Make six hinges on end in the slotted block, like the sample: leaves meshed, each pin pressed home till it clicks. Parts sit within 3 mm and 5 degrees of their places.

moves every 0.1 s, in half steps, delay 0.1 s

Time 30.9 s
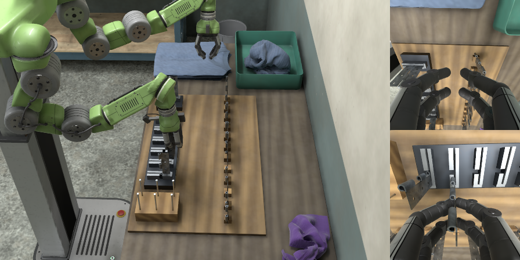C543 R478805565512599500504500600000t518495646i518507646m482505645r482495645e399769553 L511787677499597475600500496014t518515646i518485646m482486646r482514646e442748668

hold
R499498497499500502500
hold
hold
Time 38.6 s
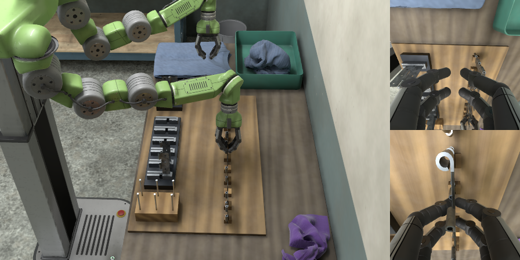C543 R528819574499597474600500496000t518493646i518506647m482506646r482494646e454750570 L511787677499597475600500496014t518515646i518485646m482486646r482514646e442748668

R496446499t500516491e500486500
R496424499t500516492e506474502
R494412500500498500500
R481422500502482501500
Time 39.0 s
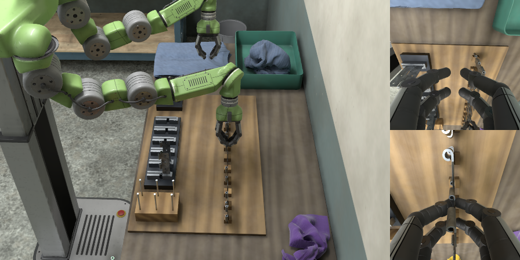C543 R528807574500597474600499496000t518494646i518506646m482505645r482495645e453746570 L511787677499597475600500496014t518515646i518485646m482486646r482514646e442748668

R466442502501464503500
R455470502501450503500
R449492503501442503500
R447506502501440504500
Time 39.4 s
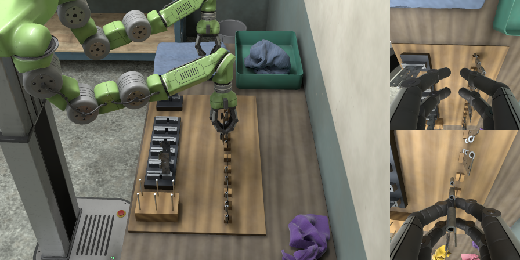C543 R521797575507597476597500525000t518494646i518506646m482505645r482495645e442752568 L511787677499597474600500496014t518515646i518485646m482486646r482514646e442748668

R449508503501440504500
R450508505501440503500
R450510505503438503500
R451510503503440505500
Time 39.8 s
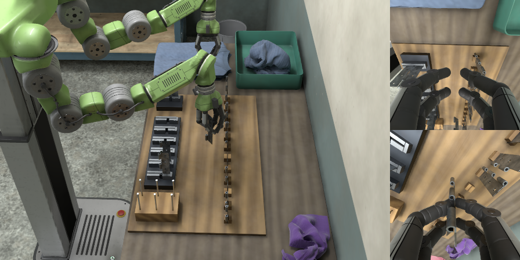C543 R511798576515597482576500565000t518494646i518506646m482505645r482495645e430762565 L511787677499597474600500496014t518515646i518485646m482486646r482514646e442748668

R449508503501440504500
R448508504501440503500
R446508504503440505500e459534485 Le504498501
R438512503502442507500
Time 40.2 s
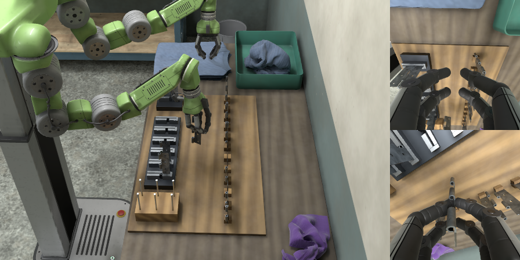C543 R500800578519598491540501592000t518494646i518506646m482505645r482495645e419769562 L511787677499597475600500496014t518515646i518485646m482486646r482514646e442747668

R430516503504446508500
R425518503503462509500
R428520502503478511500
R441518502501490511500e463494490
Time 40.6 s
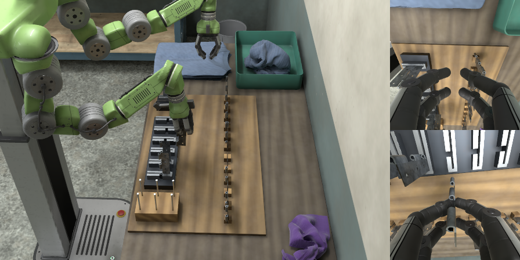C543 R486803579516599499507500600000t518494646i518506646m482505645r482495645e407773558 L511787677499597475600500496014t518515646i518485646m482486646r482514646e442747668

R453514502501498511500e473492493
R473510500e487496496
Re498500499
hold
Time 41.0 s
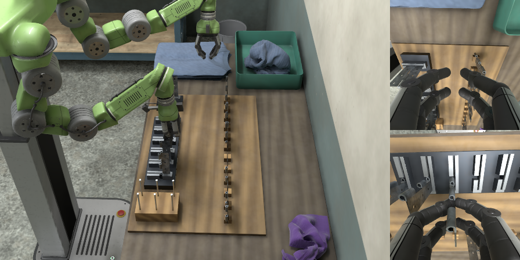C543 R478806580510599500504500600000t518494646i518506646m482505645r482495645e403773557 L511787677499597475600500496014t518515646i518485646m482486646r482514646e442747668

hold
R498504499501500503500
R498508499
R499510497501500503500
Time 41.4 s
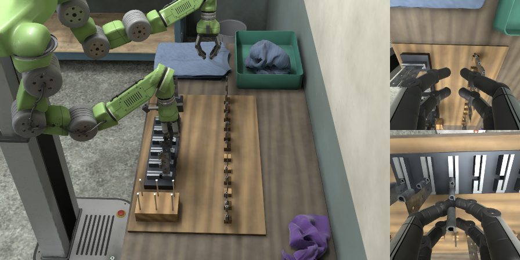C543 R478807580510600500504500600000t518494646i518506646m482505645r482495645e403773557 L511787677499597475600500496014t518515646i518485646m482486646r482514646e442747668

R501508498
R505506497
R507504498501500498500
R501506498502500494500
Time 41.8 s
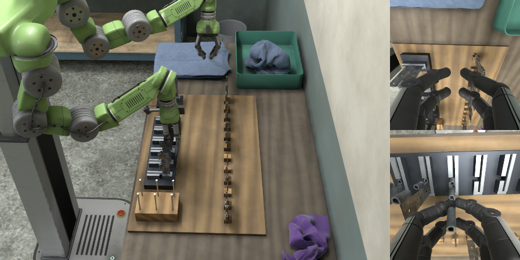C543 R479809580508600501504499600000t518494646i518506646m482505645r482495645e404774557 L511787677499597475600500496014t518515646i518485646m482486646r482514646e442747668

R492508499501500492500
R485512500500500487500
R484512499499500483500
R482514498499500483500
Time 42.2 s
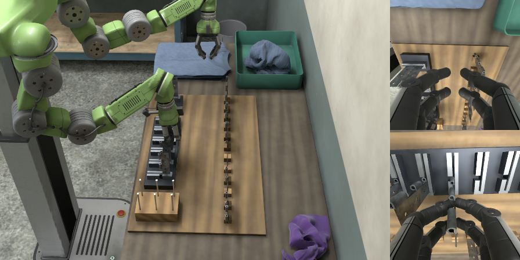C543 R478811580516599501504498600000t518494646i518506646m482505645r482495645e398779556 L511787677499597475600500496014t518515646i518485646m482486646r482514646e442747668

R485512500499500485500
R492508499
R496504499
hold
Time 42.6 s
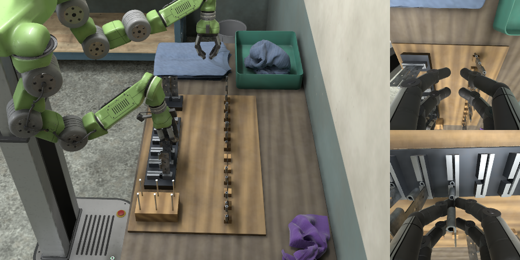C543 R476814580524597500504499600000t518494646i518506646m482505645r482495645e394782555 L511787677499597475600500496014t518515646i518485646m482486646r482514646e442747668

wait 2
Rt500512494i500483491m500484492r500516492
Rt500504498i500494497m500494497r500506497
Rt500499500i500501500m500501500r500499500
Rt500499500i500501500m500501500r500499500
Rt500498500i500501500m500501500r500499500
Rt500498500i500502500m500502500r500498500
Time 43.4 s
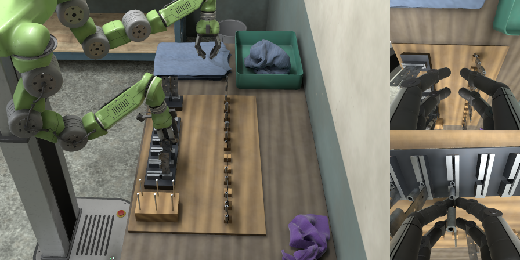C543 R476814580524597500504499600000t518492646i518508647m482507646r482493646e394782555 L511787677499597475600500496014t518515646i518485646m482486646r482514646e442747668

Rt500494500i500506500m500505500r500495500
Ri500506500m500506500r500494500
Rm500505501
Rt500498500r500497501
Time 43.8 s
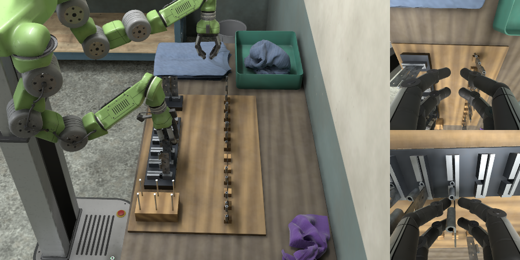C543 R476814580524597500504499600012t518486646i518514647m482513646r482487646e394782555 L511787677499597475600500496014t518515646i518485646m482486646r482514646e442747668

R498494499m500502501r500498501
R499472497
R499446497m500501500
R496424499
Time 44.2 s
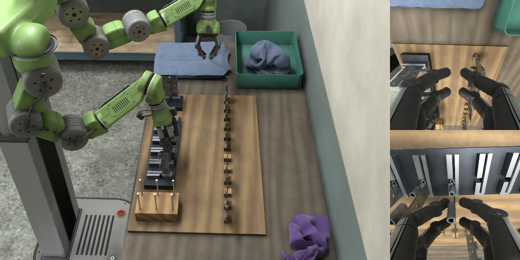C543 R476808580524597500504499600013t518485646i518514647m482514647r482486647e395779555 L511787677499597475600500496014t518515646i518485646m482486646r482514646e442747668

R497416495500502500500
R502426469500512500500
R505444439500524500500
R507468412500536500500
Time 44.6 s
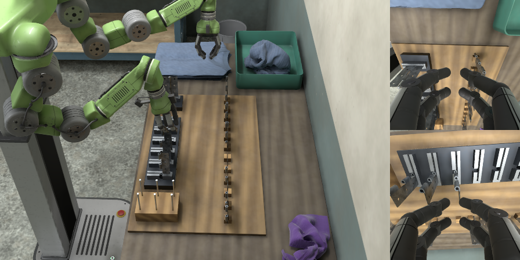C543 R477792574524597498513499599013t518485646i518514647m482515647r482486647e397770555 L511787677499597475600500496014t518515646i518485646m482486646r482514646e442747668

R508486396498544499500
R509496392498546499500e511500487
R509496392498546499500e517504487
R510496390498548499500e523500486
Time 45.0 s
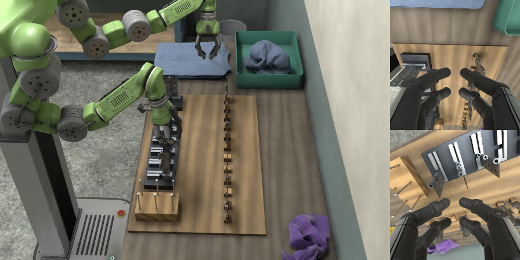C543 R479791554523597491541499591013t518485646i518514647m482515647r482486647e398769553 L511787677499597475600500496014t518515646i518485646m482486646r482514646e442747668

R509494392498548499500e526494483 L501498496
R509496392498546499500 L513506485
R509494392498546499500 L528512471
R512496390498546499500 L543520457e536506486
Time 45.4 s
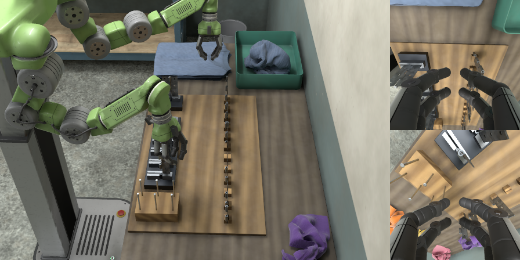C543 R481790527517597483573499569013t518485646i518514647m482515647r482486647e404767548 L514789674498597475600500495014t518515646i518485646m482486646r482514646e445749667

R512496390498548499500e524494485 L554524448e543504482
R512496390498548499500 L560524444
R512492390498546499500 L557522447
R512492390498546499500 L545518458
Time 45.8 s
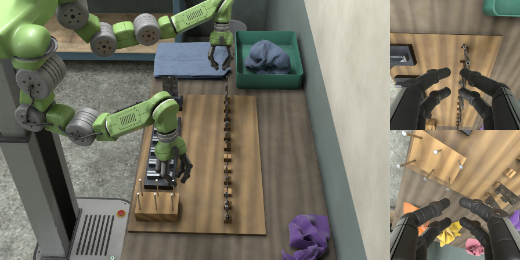C543 R484789503510597478592500539013t518485646i518514647m482515647r482486647e412762540 L527794663498597475600501495014t518515646i518485646m482486646r482514646e454749663

R509494392496546499500 L528512471
R509494394496546499500 L513504485
R509494400496542499500e550484449 Le505498497
R508494421498534499500e541486458 L496498499499500497500
